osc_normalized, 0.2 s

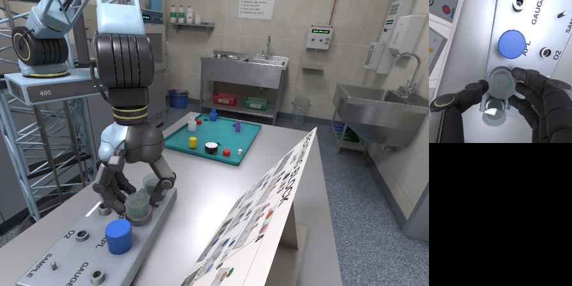R 811 -117 101, 0 0 -100, -80 -60 -1, 49, tips 0 -34 175, 30 28 176, 0 38 178, -30 28 176. Base. Camera 1180 -348 439, -55 72 -43, 78 63 6

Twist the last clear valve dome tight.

[0.004, -0.003, 0.000, -0.003, 0.000, -0.453, 0.54, 0.000, -0.059, 0.013, 0.000, 0.000, 0.000, 0.000, 0.068, 0.009, 0.000, 0.000, 0.000, 0.000, 0.000, 0.000]
